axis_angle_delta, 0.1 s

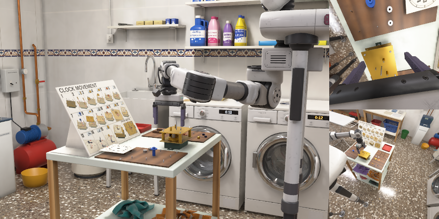R 617 29 103, 0 0 -100, 100 -3 0, 110. Base. Camera 53 1456 403, 37 -91 -16, -93 -38 0

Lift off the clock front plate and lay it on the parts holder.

position: -1.6 -3.0 -0.3; rotation: -0.88 0.44 -0.19 0.2
base: 0.0 0.0 0.0
